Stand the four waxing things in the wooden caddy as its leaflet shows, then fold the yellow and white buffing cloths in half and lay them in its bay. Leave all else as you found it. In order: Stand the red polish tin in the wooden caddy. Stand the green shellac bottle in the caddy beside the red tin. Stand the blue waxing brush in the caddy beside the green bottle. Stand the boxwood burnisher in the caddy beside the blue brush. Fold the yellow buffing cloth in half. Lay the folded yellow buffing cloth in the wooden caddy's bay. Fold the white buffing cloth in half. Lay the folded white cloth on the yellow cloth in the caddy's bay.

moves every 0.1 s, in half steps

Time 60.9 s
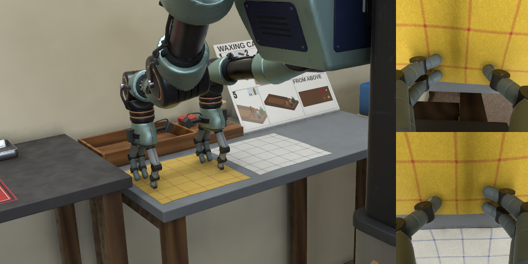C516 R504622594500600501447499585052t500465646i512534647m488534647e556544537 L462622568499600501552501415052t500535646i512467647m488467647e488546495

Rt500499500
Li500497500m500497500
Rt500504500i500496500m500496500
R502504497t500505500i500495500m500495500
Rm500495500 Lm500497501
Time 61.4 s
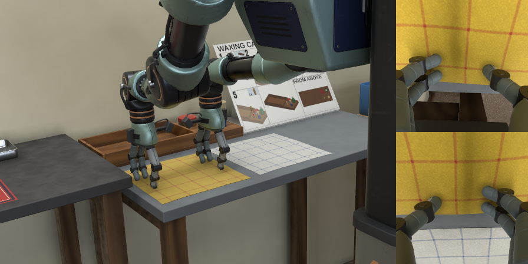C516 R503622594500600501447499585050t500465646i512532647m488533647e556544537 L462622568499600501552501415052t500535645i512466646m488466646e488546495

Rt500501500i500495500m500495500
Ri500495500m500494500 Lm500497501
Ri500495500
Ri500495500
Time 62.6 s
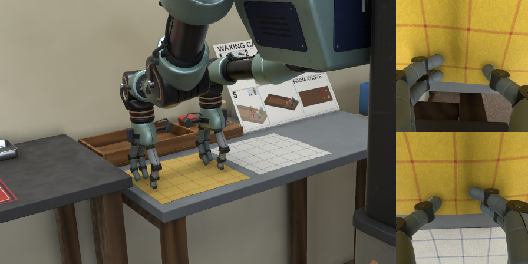C516 R503622594499600501447499585042t500465646i512516647m488532647e556544537 L462622568499600501552501415050t500535646i512469647m488468647e488546495

Ri500495500
Ri500495500
Ri500494500
hold
R503506495t500503499i500497498m500497499
Rt500507499i500494498m500494499
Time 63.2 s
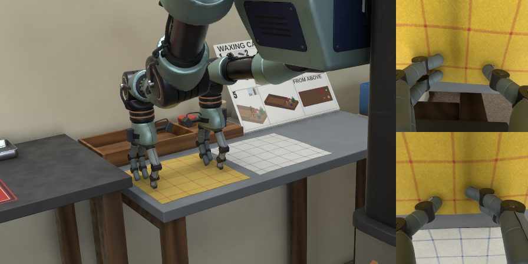C516 R503622595499600501447498585038t500466646i512512647m488530647e556544537 L462622569499600501552501415050t500535646i512469647m488468647e488546495

Rt500509498i500493497m500493498
Rm500494499 L502506497t500492500i500508500m500508500
Rt500508499i500495498m500494499 Lt500489500m500509500
hold
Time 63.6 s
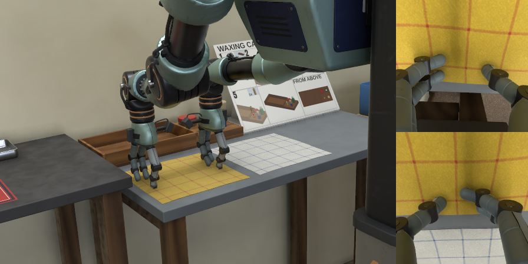C516 R503623594499600501447499585026t500473644i512505645m488526646e556544537 L462622568499600501552501415044t500533646i512474647m488471647e488546495

Rt500505500i500497500m500495500
Ri500497500m500494499
Rt500504499
Rt500505499i500497500m500495499
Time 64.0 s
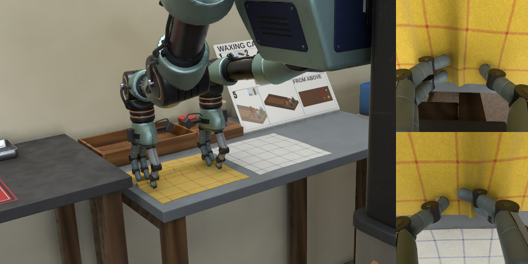C516 R504623594500600501447499585020t500475644i512502644m488522645e556544537 L462622568500600500552500415038t500531647i512477647m488475647e488545495

Rt500505499m500496500
Ri500498500
Rt500505499i500498499m500497500
Ri500497500m500497500
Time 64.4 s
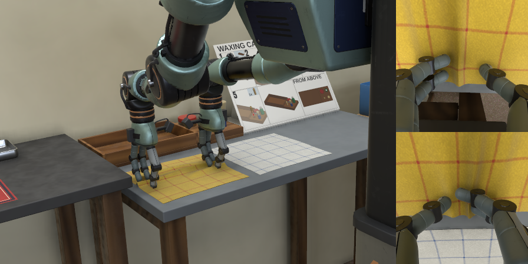C516 R503623594500600501447499585014t500478644i512500644m488519645e556544538 L462622568500600500552500415038t500531647i512477647m488475647e488545495

Rt500504500m500497500
Ri500498500
Rt500504500i500498500m500497500 Lt500491499i500507500m500507500
Rt500504499i500498500m500497500 Lt500487499m500509500
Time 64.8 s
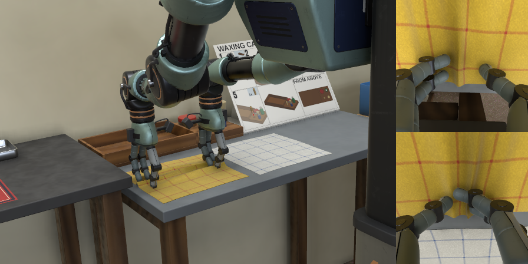C516 R504623594500600501447499585010t500480644i512497644m488517645e556544537 L462622568500600500552500415037t500530647i512478647m488475647e488545495

Rt500504499m500497500
Rt500505499i500498499m500497500
Ri500498499
hold
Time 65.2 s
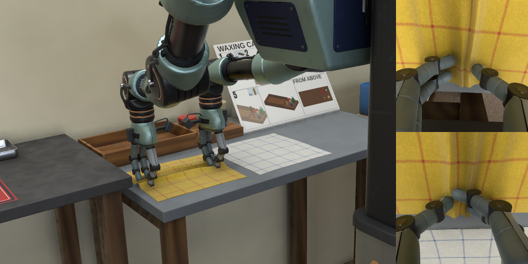C516 R504623594500600500447500585006t500482644i512496644m488513645e556544538 L462622569499600501552501415022t500521646i512484647m488479648e488546495

Rt500505499m500499500
Rm500499500
hold
Rm500498500
hold
Rt500504499
hold
Lt500498499i500503500m500503499
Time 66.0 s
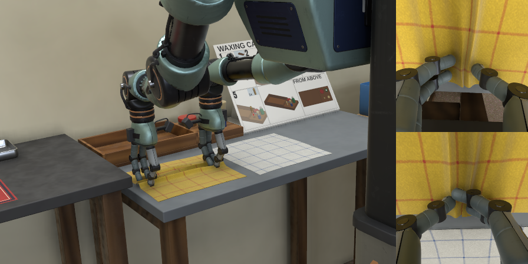C516 R503623594500600500447499585004t500483644i512495644m488512645e556544537 L462622569499600501552502415022t500521646i512484647m488479648e488546495

Li500505500
hold
Lt500499500i500505500m500502499
Li500505500
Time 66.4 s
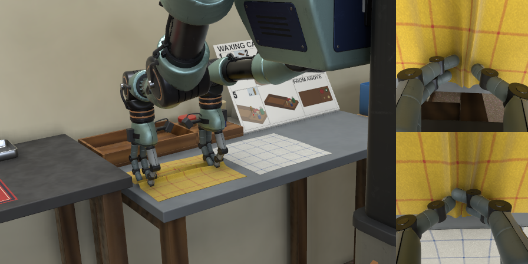C516 R503623594500600500447499585004t500483644i512495644m488512645e556544537 L462622569499600501552501415019t500520646i512489647m488479647e488546495

Li500505500
Li500505500m500501500
Li500506500
Li500506500
Lt500497499i500503499m500502500
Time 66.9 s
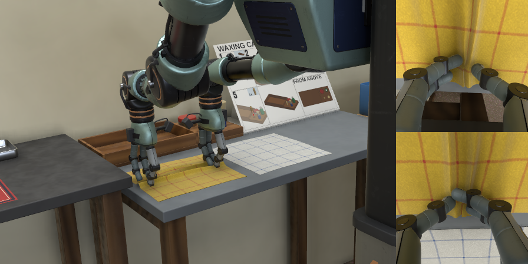C516 R503623594500600500447499585004t500483644i512495644m488512645e556544537 L462622569499600502552502415017t500520646i512493648m488480647e488546495

Lt500493498i500505498m500505499
Lt500491497i500507496m500507498
Li500507497
Lt500495499
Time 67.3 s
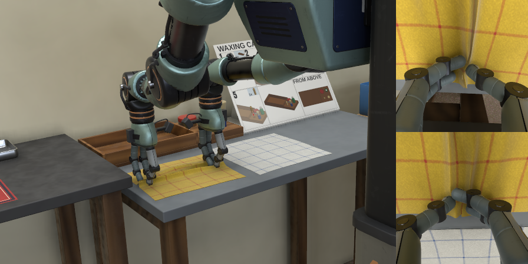C516 R503623594500600500447499585004t500483644i512495644m488512645e556544537 L462623569499600501552502415006t500513644i512496645m488485646e488546495

Li500504499m500504499
Lt500497499
Lt500497499i500505499
Lt500496499m500502500
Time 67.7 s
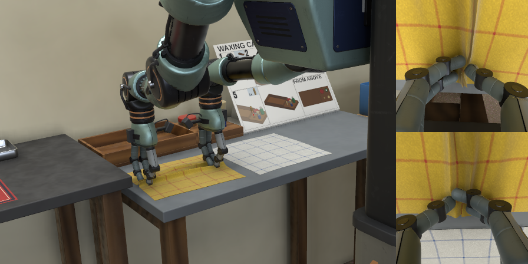C516 R503623594500600500447499585004t500483644i512495644m488512645e556544537 L462623569499600501552502415002t500512644i512497646m488488645e488546495

hold
Li500505498m500502500
Lt500496499i500506498
hold
Lm500501500
Lm500501500
R501500498 Li500507498
R501492498 L503494495m500501500
R501480498 L503482495
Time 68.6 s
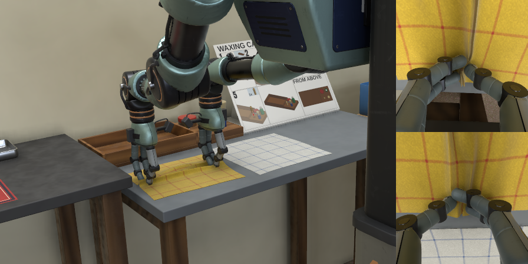C516 R503622594500600500447500585002t500485643i512495644m488512645e556544537 L462622569500600501552501415000t500511644i512498646m488490645e488546494

R501470498m500499500 L502470494t500495499m500501500
R502464497t500502500m500499500 L501462496
R503464495 L502464497t500495498i500506497
R502468497t500498502i500505502m500501501 L502468497t500495498i500507497m500502500
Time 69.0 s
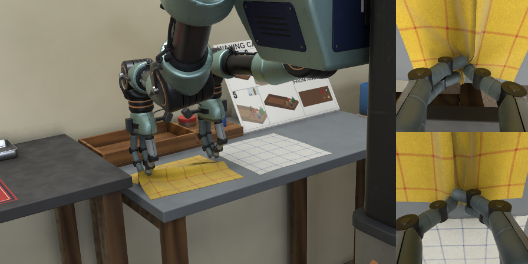C516 R504616594499600501447499585000t500486644i512495644m488511645e557546535 L462616568499600501552501415000t500510645i512498647m488491645e490548493

R501480498t500501502m500498502 L502480497
Ri500508502
Rt500504500m500496500 Lt500495498
Rt500505500m500494500
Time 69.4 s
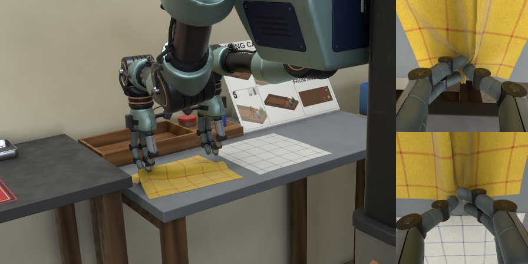C516 R503614594500600500447499585001t500488645i512503646m488509647e557546534 L462614568500600501552501415000t500510644i512498647m488492645e490548493

Rt500505500
Rt500504500m500496500
Rt500505500
Rt500502499i500498499m500497499
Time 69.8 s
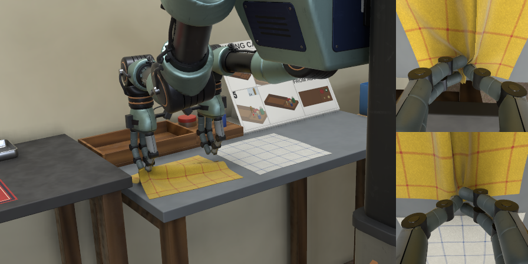C516 R503614594500600501447499585000t500493645i512504647m488504647e557546534 L462614568500600501552501415000t500510644i512498647m488493645e490548493

R501496498t500505498i500495498m500495498
Rt500506496i500494497m500494497 L501496498
Rt500504498i500496498m500496498
Rt500501500i500499500m500499500
Rt500501500m500499500
hold
